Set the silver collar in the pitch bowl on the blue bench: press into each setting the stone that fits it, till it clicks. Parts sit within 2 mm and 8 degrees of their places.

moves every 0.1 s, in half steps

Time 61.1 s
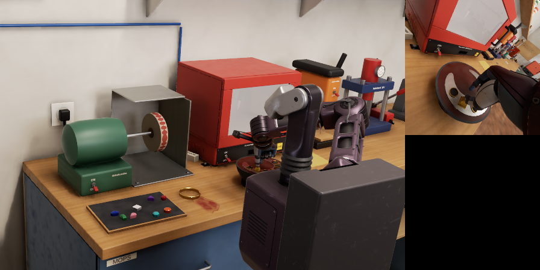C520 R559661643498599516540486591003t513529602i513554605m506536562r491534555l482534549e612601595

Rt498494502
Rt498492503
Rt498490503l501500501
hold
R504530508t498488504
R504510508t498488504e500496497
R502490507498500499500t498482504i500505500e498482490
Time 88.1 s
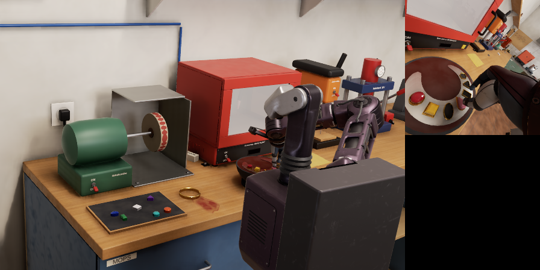C520 R574660645500599515552487584010t512523605i513556605m505537560r492535554l482533549e620598590

R500516500i500499500m500500502
R501522498501500498500
R500528500t500499500r500499501
R500534503m500499501
R502536504t499497501
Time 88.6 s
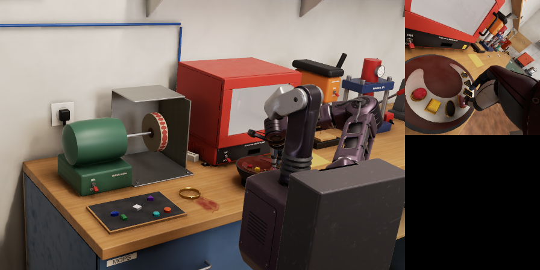C520 R574661644501599516551486585006t513527603i513555605m505537562r492534556l482533550e620599591

Rt499495502
R504534508t499493503
Rt499492503
Rt499491503
R505530509t499490503
R505512509t499489504e498496499
R501490506498500499500t499486503i500502500e498488493
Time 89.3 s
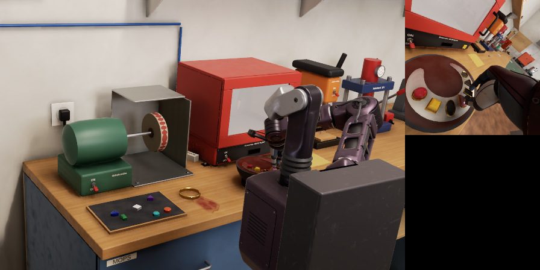C520 R574661644501599516551486585006t513526604i513555605m505536563r492534556l482533550e620599591

R479480493500494500500t498486502
R454474475502486501500i500502500
R429476457500478503500t500501499
R413484449499476504500t501506499e462476502
R404494447497474503500t501507499e449476505
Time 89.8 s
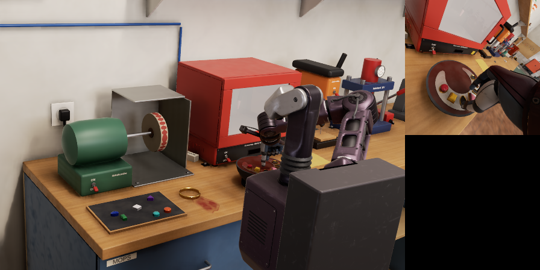C520 R562656638497599515539488591017t512517605i513557605m505536563r492534556l482533550e615594590

R400498446497474503500e442480507
R400498446496474505500e441484506
R401498444496476505500e438484506
R401500444496476505500e434488505
R399500443496474505500e432490501
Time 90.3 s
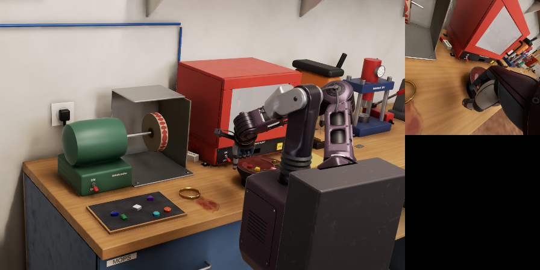C520 R538656626492599511521491597013t513521605i513557605m505536563r492534556l482533550e598589592

R400500446496474505500e432494498
R401500444498476506500e430496497
R401502444497476503500e429500495
R399502443497476503500e425502493
R400502446497476503500e427506491
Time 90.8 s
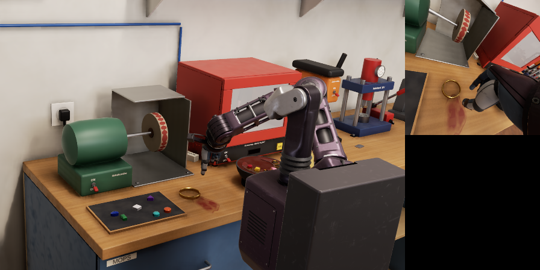C520 R513657611487599506499494600013t513521605i513557605m505536563r492534556l482533550e579588590

R401504447496476505500e429508488
R400506446496476505500e428514487
R401508444497476503500e426518483
R401510444496476502500e426520480
R402512445496476502500e427526479
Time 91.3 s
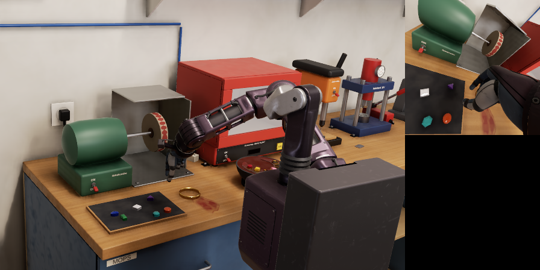C520 R484658596484599499476497597013t513521605i513557605m505536563r492534556l482533550e560592586

R401516444497478503500
R404522447497478503500e429558488
R406534448497480503500e431582495
R412544453497482503500e434596495
R428548461497486503500e445590491
